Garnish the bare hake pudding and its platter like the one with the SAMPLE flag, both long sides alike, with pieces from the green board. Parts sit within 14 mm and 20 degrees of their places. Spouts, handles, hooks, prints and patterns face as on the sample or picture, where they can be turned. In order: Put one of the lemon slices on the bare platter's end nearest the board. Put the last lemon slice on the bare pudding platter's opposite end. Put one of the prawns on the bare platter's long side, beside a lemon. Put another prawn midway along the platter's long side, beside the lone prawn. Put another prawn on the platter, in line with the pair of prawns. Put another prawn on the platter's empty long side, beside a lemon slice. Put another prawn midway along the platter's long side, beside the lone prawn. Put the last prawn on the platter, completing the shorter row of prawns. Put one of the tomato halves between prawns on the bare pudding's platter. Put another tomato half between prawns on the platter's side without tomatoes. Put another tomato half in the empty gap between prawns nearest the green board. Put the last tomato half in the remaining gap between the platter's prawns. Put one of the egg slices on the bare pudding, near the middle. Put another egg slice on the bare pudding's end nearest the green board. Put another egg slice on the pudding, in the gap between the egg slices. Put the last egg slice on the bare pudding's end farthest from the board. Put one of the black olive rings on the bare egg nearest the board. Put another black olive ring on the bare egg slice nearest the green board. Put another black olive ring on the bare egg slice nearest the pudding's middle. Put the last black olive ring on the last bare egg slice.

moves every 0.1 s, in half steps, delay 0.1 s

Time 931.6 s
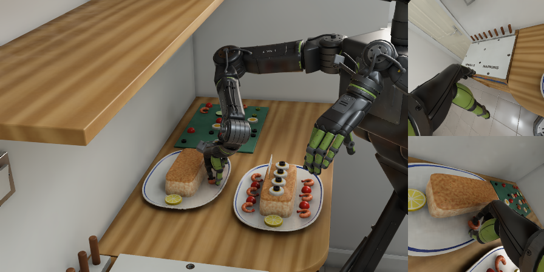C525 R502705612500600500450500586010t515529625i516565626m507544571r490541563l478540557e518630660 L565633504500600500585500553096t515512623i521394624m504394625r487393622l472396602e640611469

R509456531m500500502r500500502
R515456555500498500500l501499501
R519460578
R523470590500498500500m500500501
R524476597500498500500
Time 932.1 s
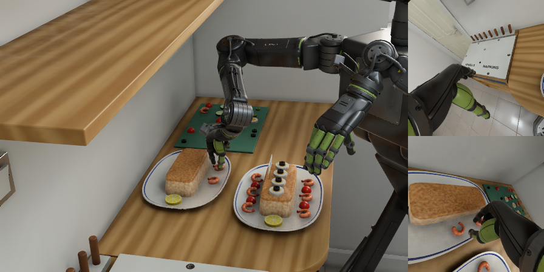C525 R505695623499600500449500586010t515529625i516565626m506544574r490541566l478540559e522624672 L565633504500600501585500553096t515512623i521394624m504394625r487393622l472396602e640611469

R526480598501496498500
R526486598
R526490598502498501500
R526492600502498501500
R526492600500498500500
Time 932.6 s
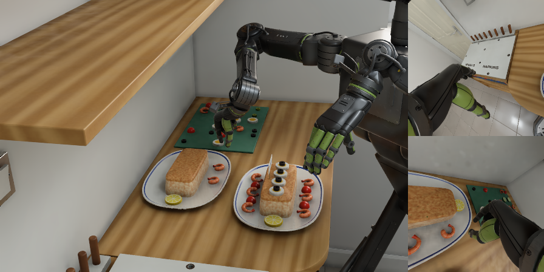C525 R512690649500600500447500585010t515529625i516565626m506544574r490541566l479539559e540622699 L565633505500600500585500553096t515512623i521394624m504394625r487393622l472396602e640611469

R526496598500498500500
R526498598e623494559
R526498598500498500500
R526502598500498500500
R526512598502498501500
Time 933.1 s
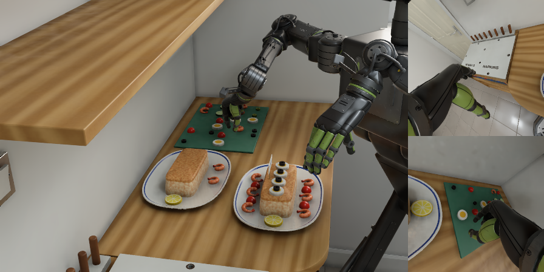C525 R519690676500600500445500584010t515529625i516565626m506544574r490541566l479539559e572620717 L565633505500600500585500553096t515512623i521394624m504394625r487393622l472396602e640611469

R524522593502498501500e597484514
R522530581500498500500
R517532567
R514528548502498501500
R509520531
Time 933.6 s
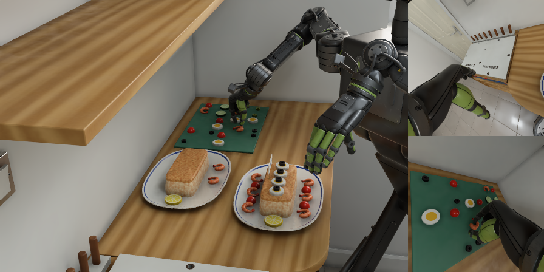C525 R525697699500600500443500582010t515529625i516565626m506544574r490541566l479539559e595616719 L565633505500600500585500553096t515512623i521394624m504394625r487393622l472396602e640611469

R505510515
hold
R501498498
hold
R501498498
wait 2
R500498496
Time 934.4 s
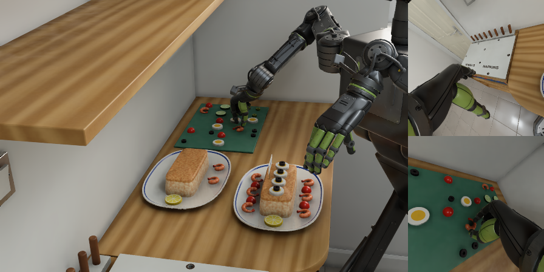C525 R526700704500600501443499582010t515529625i516565626m506544574r490541566l479539559e598615719 L565633505500600500585500553096t515512623i521394624m504394625r487393622l472396602e640611469

hold
hold
hold
R501500498500498500500
R503504497500494500500
R503508497500490500500
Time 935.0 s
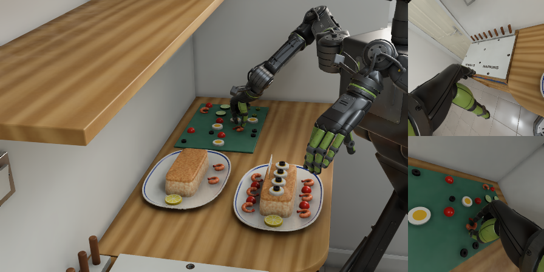C525 R526700703500600501442499581010t515529625i516565626m506544574r490541566l479539559e597615719 L565633505500600500585500553096t515512623i521394624m504394625r487393622l472396602e640611469

R503508497500490500500
R501508498
R503510499
R501510498
R501508498
